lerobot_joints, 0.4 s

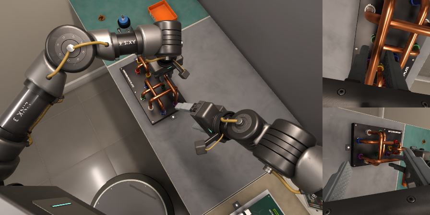R joints 115 42 -105 123 -39 13 11, 474 -91 1132, 11 65 -75, 13 74 66, 79. L joints 104 -5 -121 57 -71 29 29, 628 58 990, 0 1 -100, -83 55 1, 24. Torso joints 761. Base. Camera 271 -113 1745, 30 16 -94, 44 -90 -2
{"right_j1.pos": 115.1, "right_j2.pos": 42.5, "right_j3.pos": -104.8, "right_j4.pos": 123.4, "right_j5.pos": -39.3, "right_j6.pos": 12.6, "right_j7.pos": 11.0, "right_grip.pos": 72, "left_j1.pos": 103.9, "left_j2.pos": -4.6, "left_j3.pos": -120.8, "left_j4.pos": 56.9, "left_j5.pos": -70.6, "left_j6.pos": 28.8, "left_j7.pos": 28.8, "left_grip.pos": 22, "t1.pos": 761.0, "forward.pos": 0.0, "left.pos": 0.0, "turn_left.pos": 0.0}

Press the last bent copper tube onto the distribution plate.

{"right_j1.pos": 124.6, "right_j2.pos": 50.2, "right_j3.pos": -107.0, "right_j4.pos": 128.2, "right_j5.pos": -49.6, "right_j6.pos": 21.5, "right_j7.pos": 9.5, "right_grip.pos": 72, "left_j1.pos": 113.8, "left_j2.pos": 0.0, "left_j3.pos": -121.0, "left_j4.pos": 64.9, "left_j5.pos": -72.2, "left_j6.pos": 34.5, "left_j7.pos": 30.0, "left_grip.pos": 58, "t1.pos": 760.6, "forward.pos": 0.1, "left.pos": 0.0, "turn_left.pos": 0.0}
